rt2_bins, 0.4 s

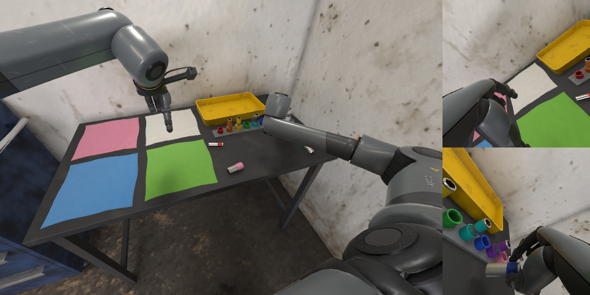R 632 -514 897, 9 -51 -86, 87 -37 31, 7, tips 17 29 123, 25 60 125, 6 45 64, -14 43 56. L 605 -49 1024, 0 0 -100, -100 0 0, 71, tips 17 13 122, 29 -105 124, 6 -44 75, -13 -40 67. Base. Camera 127 -32 1311, 68 -28 -68, -38 -92 0

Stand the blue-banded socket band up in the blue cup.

0 138 134 133 82 146 142 255 128 128 128 128 128 128 128 128 128 128 128 128 128 128 128 128 128 128 66 128 128 128 128 128 128 128 128 128 128 128 128 128 128 128
